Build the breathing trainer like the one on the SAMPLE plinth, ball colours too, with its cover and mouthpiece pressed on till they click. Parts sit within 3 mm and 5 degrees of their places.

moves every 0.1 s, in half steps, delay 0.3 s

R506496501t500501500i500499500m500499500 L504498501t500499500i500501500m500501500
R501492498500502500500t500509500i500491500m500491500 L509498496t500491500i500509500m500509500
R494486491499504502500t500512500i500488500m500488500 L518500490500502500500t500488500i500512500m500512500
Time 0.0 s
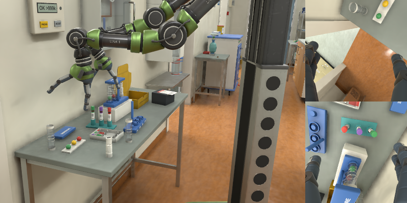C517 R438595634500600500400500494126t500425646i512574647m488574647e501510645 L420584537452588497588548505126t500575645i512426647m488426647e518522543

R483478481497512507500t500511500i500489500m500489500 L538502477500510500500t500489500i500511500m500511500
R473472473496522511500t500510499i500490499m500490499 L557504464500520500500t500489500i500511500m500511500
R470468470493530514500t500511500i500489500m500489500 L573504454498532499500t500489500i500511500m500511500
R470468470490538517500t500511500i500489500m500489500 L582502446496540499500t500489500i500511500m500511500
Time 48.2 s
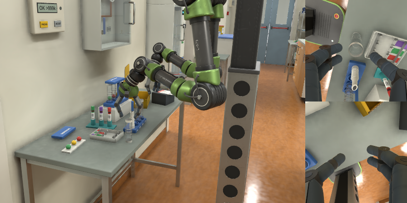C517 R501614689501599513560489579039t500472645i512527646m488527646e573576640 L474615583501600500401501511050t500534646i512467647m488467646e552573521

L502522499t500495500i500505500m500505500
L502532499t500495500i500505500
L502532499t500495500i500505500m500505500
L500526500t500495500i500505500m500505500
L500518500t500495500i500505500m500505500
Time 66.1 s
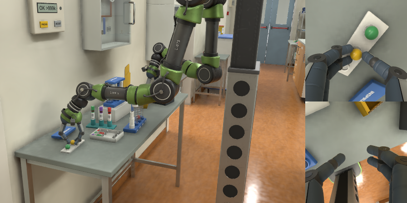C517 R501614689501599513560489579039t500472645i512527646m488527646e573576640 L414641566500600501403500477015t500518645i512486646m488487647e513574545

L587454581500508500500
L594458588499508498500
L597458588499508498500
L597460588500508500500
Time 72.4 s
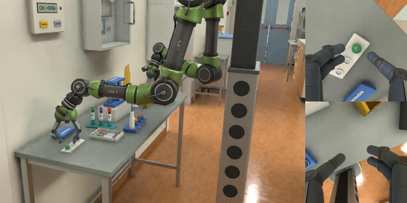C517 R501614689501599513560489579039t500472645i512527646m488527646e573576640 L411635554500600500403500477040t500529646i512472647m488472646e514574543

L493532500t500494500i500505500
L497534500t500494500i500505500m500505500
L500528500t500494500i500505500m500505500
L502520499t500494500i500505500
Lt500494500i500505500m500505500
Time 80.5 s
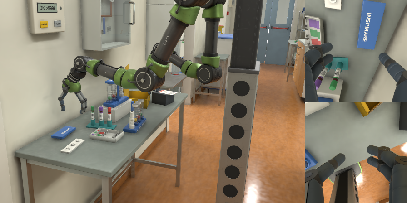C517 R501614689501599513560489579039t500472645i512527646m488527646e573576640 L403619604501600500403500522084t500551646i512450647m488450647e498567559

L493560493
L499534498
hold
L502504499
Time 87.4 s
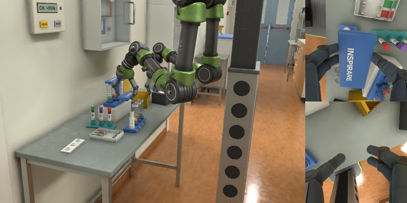C517 R501614689501599513560489579039t500472645i512527646m488527646e573576640 L469602621502600500403502524052t500533644i512464647m488464647e528576548

L517532524
hold
L503508500
L502502499
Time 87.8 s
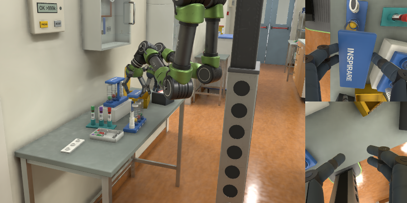C517 R501614690501599513560489579039t500472645i512527646m488527646e573576640 L478605636502600499403502526052t500533644i512464647m488464647e526575556

hold
hold
L500496493500500497500
L497494485
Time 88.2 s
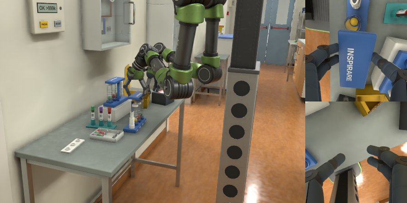C517 R501614689501599513560489579039t500472645i512527646m488527646e573576640 L479608637503600500404502526052t500533644i512464647m488464647e526575556

L493492473501502494500
L490492465501502494500
L491498467
L494504475
hold
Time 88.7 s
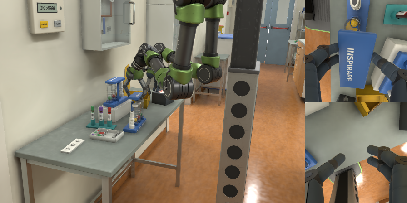C517 R501614690501599513560489579039t500472645i512527646m488527646e573576640 L479607636504600500404504526052t500533644i512464647m488464647e526575555

L500504493
hold
hold
Lt500461484
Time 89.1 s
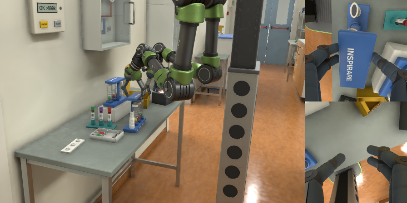C517 R501614689501599513560489579039t500472645i512527646m488527646e573576640 L477607631506600500404506527052t500533644i512464647m488464647e527575552

hold
L502500499
L502504499503498500500
L502510499
L500514497
L500516497
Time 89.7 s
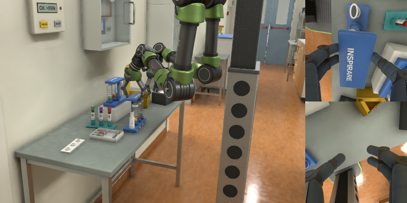C517 R501614690501599513560489579039t500472645i512527646m488527646e573576640 L477608631506600500404506527052t500533644i512464647m488464647e527576552

L500516497
L502518499
L502522499
L502526499
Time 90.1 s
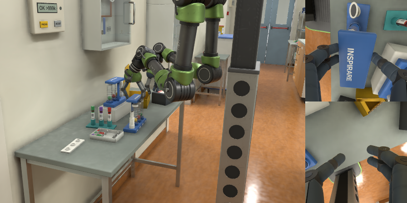C517 R501614690501599513560489579039t500472645i512527646m488527646e573576640 L477610631506600501404505526052t500533644i512464647m488464647e528576551

L502528499
L503534498
L500534497t500460483i500536489m500536489
L502526499
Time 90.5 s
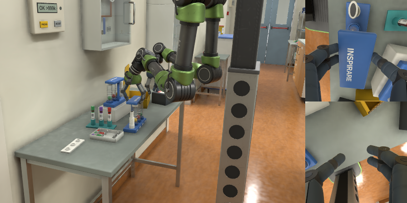C517 R501614689501599513560489579039t500472645i512527646m488527646e573576640 L477612632505600502404505526052t500533644i512464647m488464647e528576550

L503514498
L503502498
L503492498
L503490498
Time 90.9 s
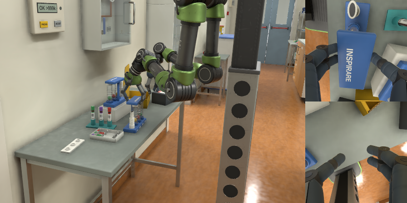C517 R501614689501599513560489579039t500472645i512527646m488527646e573576640 L477613632505600503404504526052t500532644i512463646m488463646e528576550

L503494498
L503498498
hold
hold
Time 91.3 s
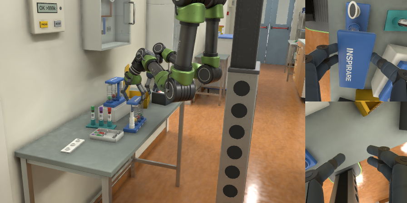C517 R501614690501599513560489579039t500472645i512527646m488527646e573577640 L477612632506600501404505526052t500532644i512463647m488463647e528576550

hold
hold
hold
hold
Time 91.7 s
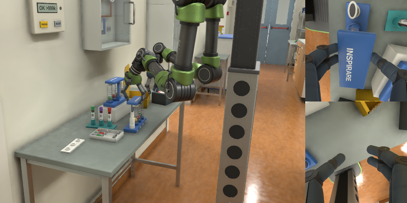C517 R501614689501599513560489579039t500472645i512527646m488527646e573576640 L477612631506600501404505526052t500532644i512463647m488463647e528576550

hold
hold
hold
hold
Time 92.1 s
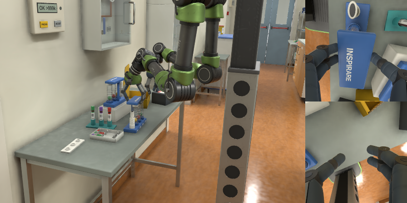C517 R501614690501599513560489579039t500472645i512527646m488527646e573576640 L477612631506600501404505526052t500532644i512463647m488463647e528576550

hold
hold
Lt500471490i500527493m500527493
Lt500491498i500508499m500508499
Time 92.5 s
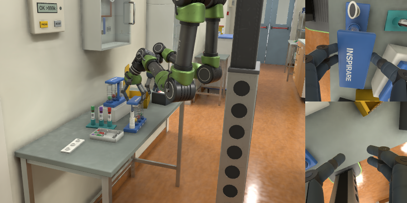C517 R501614689501599513560489579039t500472645i512527646m488527646e573576640 L477612631506600502404505526052t500532644i512463647m488463647e528576550

Lt500501500i500499500m500499500
Lt500502500i500498500m500498500
Lt500503500i500497500m500497500
Lt500505500i500496500m500496500
Lt500512501i500491500m500491500
Lt500510502i500494500m500494500
Lt500507501i500497500m500497500
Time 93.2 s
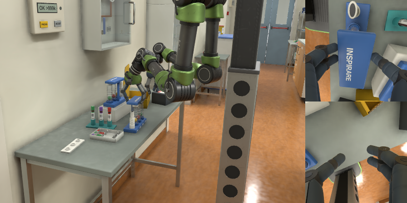C517 R501614689501599513560489579039t500472645i512527646m488527646e573576640 L477612631506600502404505526058t500535644i512460647m488460647e528576550

hold
hold
hold
hold
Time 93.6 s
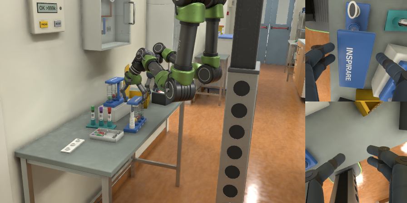C517 R501614690501599513560489579039t500472645i512527646m488527646e573576640 L477612631506600501404505526075t500546645i512454647m488454647e528576550

hold
L500496497
L500488497
L500476497
L504456495
L510440486
L522436465
L536440443
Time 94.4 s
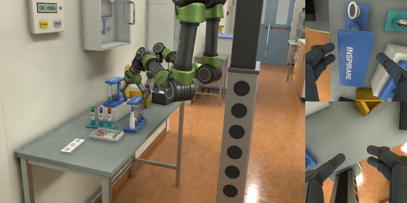C517 R501614690501599513560489579039t500472645i512527646m488527646e573576640 L477611631506600502404505526075t500546645i512454647m488454647e528576551

L543450430
L542456431
L534466444
L525476460
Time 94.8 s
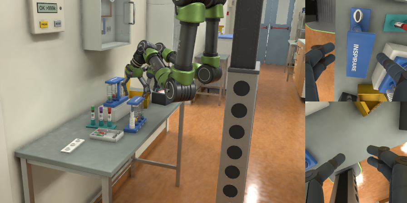C517 R501614690501599513560489579039t500472645i512527646m488527646e573576640 L480602627506600502404505526075t500546645i512454647m488454647e529576549

hold
L507494490
hold
hold
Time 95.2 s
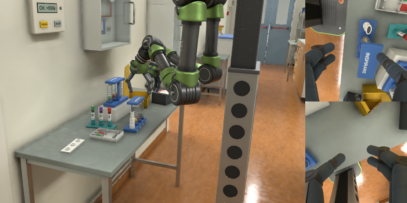C517 R501614689501599513560489579039t500472645i512527646m488527646e573576640 L485595618505600502404505526075t500546645i512454647m488454647e532577542

hold
hold
hold
hold
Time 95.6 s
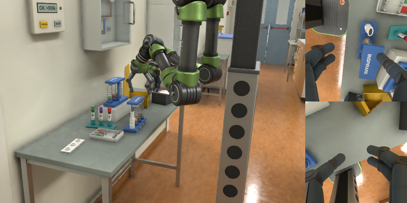C517 R501614690501599513560489579039t500472645i512527646m488527646e573576640 L486595617506600502404505526075t500546645i512454647m488454647e533577541

hold
hold
hold
hold
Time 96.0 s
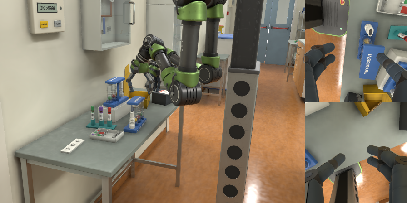C517 R501614689501599513560489579039t500472645i512527646m488527646e573576640 L486595616506600501404505526075t500546645i512454647m488454647e533577541

done
